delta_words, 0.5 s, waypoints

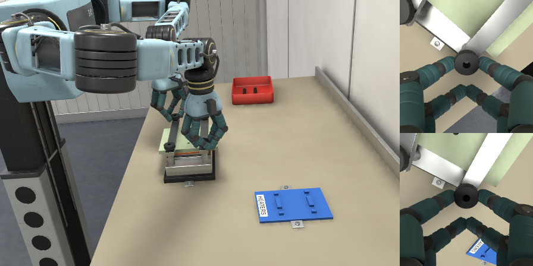R -24 429 858, 0 100 0, 88 0 47, 22, tips 18 -19 130, 19 19 131, -19 5 127, -19 -6 126. L -124 430 1067, 0 100 0, -79 0 -62, 22, tips 19 19 131, 19 -19 131, -19 -6 126, -19 6 126. Base. Camera 530, -4 42 91, 100 9 0

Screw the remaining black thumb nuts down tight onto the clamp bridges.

R left 22 down 1 away 5 cw 78 close 15t500516494i500475489m500489495r500511495 L right 24 cw 78 close 15t500484494i500524489m500510495r500490495
